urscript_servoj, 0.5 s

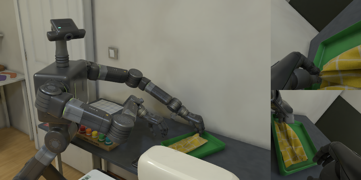R joints 71 7 -92 99 19 -98 98, 481 52 117, 25 -5 -97, 96 -15 25, 37, tips 15 21 124, 21 72 125, 4 72 125, -13 73 121, -28 75 110. L joints 75 29 -103 52 49 -13 38, 711 226 38, 33 2 -94, -89 35 -31, 0, tips 15 -44 125, 24 -55 127, 9 -52 127, -12 -47 122, -27 -49 109. Torso joints 326. Base. Camera 512 -1208 831, -12 93 -35, 99 13 0
servoj([1.2412, 0.1199, -1.6077, 1.7246, 0.3279, -1.7189, 1.7121]) # right
rq_move(158) # right
set_thumb([0.015, 0.021, 0.124]) # right
set_index([0.021, 0.072, 0.125]) # right
set_middle([0.004, 0.072, 0.125]) # right
set_ring([-0.013, 0.073, 0.121]) # right
set_little([-0.028, 0.075, 0.110]) # right
servoj([1.3111, 0.5119, -1.7993, 0.9158, 0.8617, -0.2342, 0.6640]) # left
rq_move(255) # left
set_thumb([0.015, -0.044, 0.125]) # left
set_index([0.024, -0.055, 0.127]) # left
set_middle([0.009, -0.052, 0.127]) # left
set_ring([-0.012, -0.047, 0.122]) # left
set_little([-0.027, -0.049, 0.109]) # left
set_torso([0.326])
set_base([0.000, 0.000, 0.0000])

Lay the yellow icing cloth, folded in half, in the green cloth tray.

servoj([1.4129, 0.4903, -2.0822, 0.8831, 1.1077, -0.0305, 0.5395]) # left
set_thumb([0.020, -0.083, 0.105]) # left
set_index([0.019, -0.032, 0.117]) # left
set_middle([0.005, -0.038, 0.120]) # left
